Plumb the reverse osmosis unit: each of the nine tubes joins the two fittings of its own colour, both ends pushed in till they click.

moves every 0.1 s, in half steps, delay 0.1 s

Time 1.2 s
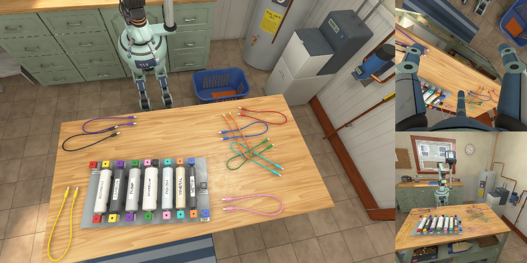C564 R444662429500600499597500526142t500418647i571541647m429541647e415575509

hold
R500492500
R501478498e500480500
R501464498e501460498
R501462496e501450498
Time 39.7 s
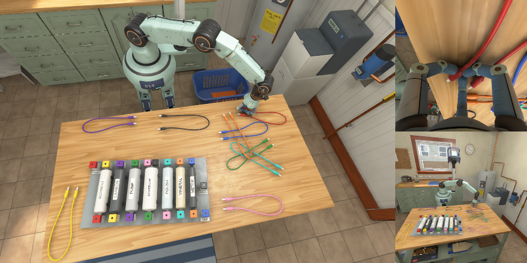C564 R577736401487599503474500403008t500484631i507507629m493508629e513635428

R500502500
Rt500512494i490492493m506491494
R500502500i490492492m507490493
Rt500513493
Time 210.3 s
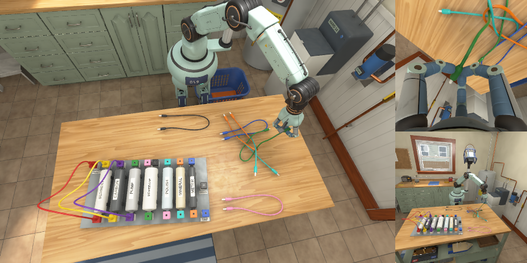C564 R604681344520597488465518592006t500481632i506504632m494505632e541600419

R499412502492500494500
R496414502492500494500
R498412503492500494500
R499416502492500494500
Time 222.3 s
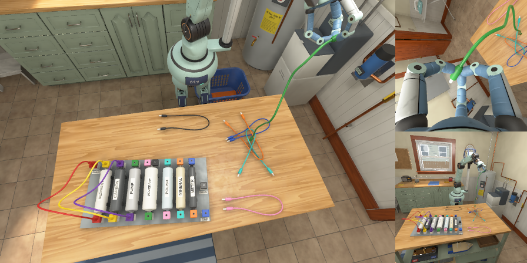C564 R583576351542568440485570569006t500481632i506504632m494505632e514571453

R375456494481540523500
R372462495482542524500
R371478499483544527500
R370498501486544529500
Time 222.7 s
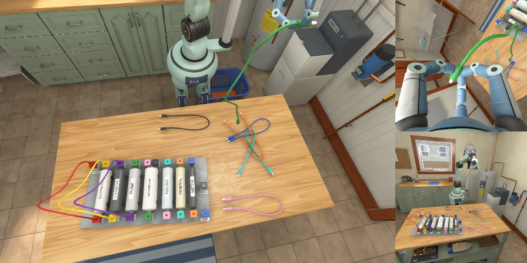C564 R555567349511563423493578562006t500481632i506504632m494505632e508568461

R371518506489542534500
R368536510491542538500
R376552513495540541500
R376566516498538546500
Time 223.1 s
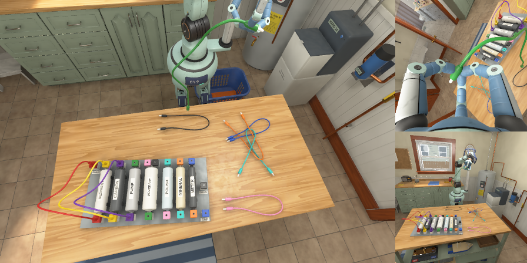C564 R526572350473554420491581558006t500481632i506504632m494505633e502567470

R378572517499536552500
R378574517500534554500
R383572518501530553500t499516489i489486487m511489491
R381572516502526554500
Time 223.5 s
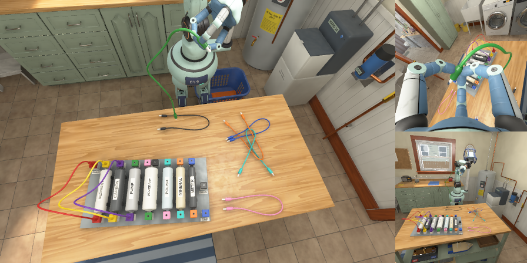C564 R496588353434533432475575561006t500481632i506504632m494505633e500566475

R378576517506524556500
R381574516508522553500
R379574515510518550500
R378576514513514547500
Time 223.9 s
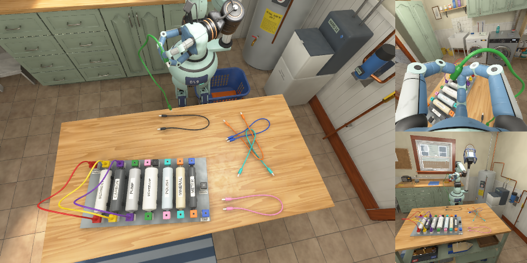C564 R472601356418509443460561568006t500481632i506504632m495504633e502566472

R380578514515510544500
R381582509515508536500
R391586496511504518500
R401592482503500500500
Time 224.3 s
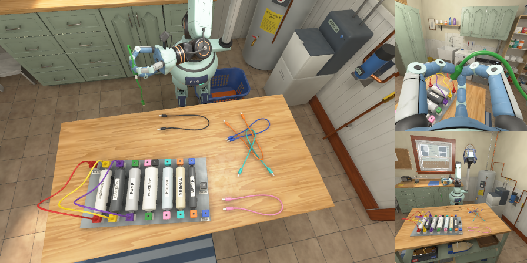C564 R447617358415490449449542575006t500481632i506504632m494504633e503568460

R418596467496496482500
R431600456491494471500
R444600448488496469500
R450602440489496467500
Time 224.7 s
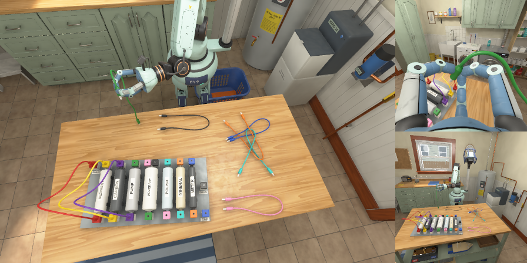C564 R430638350416499446454551572006t500481632i506504632m494504633e497573443

R455600437489494467500
R456602438488494466500
R455602439488494466500
R455604437489494467500
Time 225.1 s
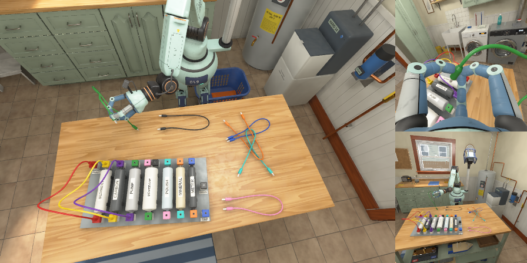C564 R421660337419515443466567566006t500481632i506504632m495504633e490582427

R464602438495494476500
R478594446502494491500
R504582458515494514500
R527566470527492535500
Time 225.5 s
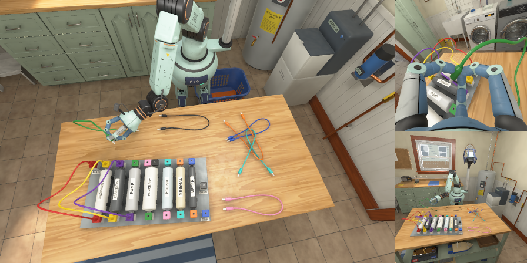C564 R414680324423523440471571564006t500481632i506504632m495504633e482595413

R547554480532492544500
R557542487531494545500
R562534491531494545500
R560532492532494544500
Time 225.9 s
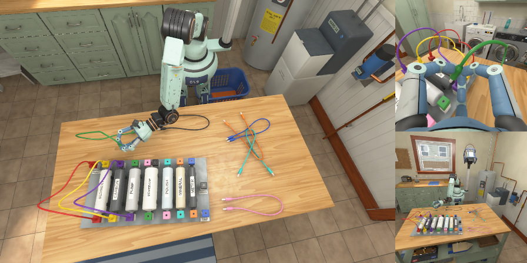C564 R425691321421511440449543575006t500481632i506504632m495504633e485607402

R553540489529494539500
R537552483525496531500
R508558476519498521500
R482556474515498514500
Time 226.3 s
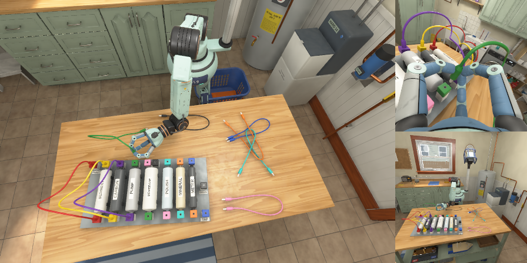C564 R434700317421503438439512578006t500481632i506504632m495504633e491618395

R475542479511498508500
R481528486506500505500
R490516493503500502500
R497508498
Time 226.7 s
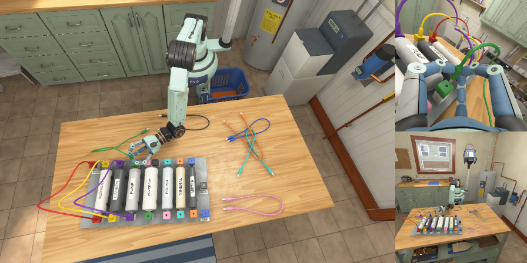C564 R430708313421502438438503579006t500481632i506504632m495504633e488629391

R498502499502500501500
hold
hold
hold
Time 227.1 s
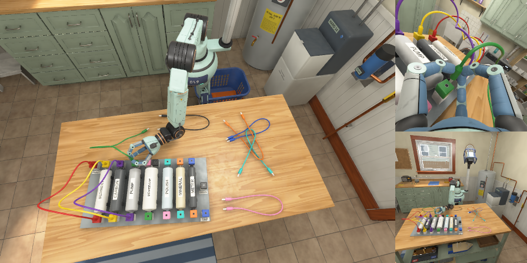C564 R430709313421502438438502579006t500481632i506504632m495504633e487630390

hold
R501502498502500494500
R504506498502500487500
R504508498
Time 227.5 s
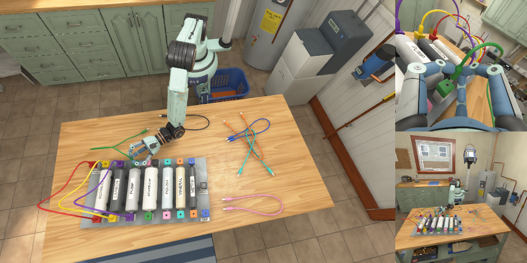C564 R430709313422505438438503579006t500481632i506504632m495504633e488629391

R501510498
R498512499
R500508500
R498506499
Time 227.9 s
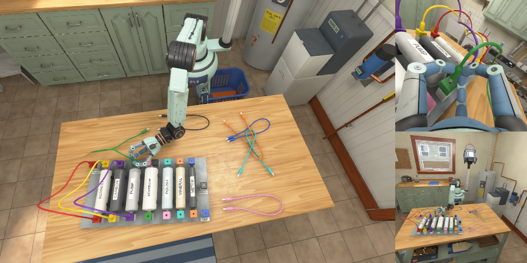C564 R430712313422507438438505579006t500481632i506504632m495504633e488629391

R496506499
R496508499
R498510499
R500510500
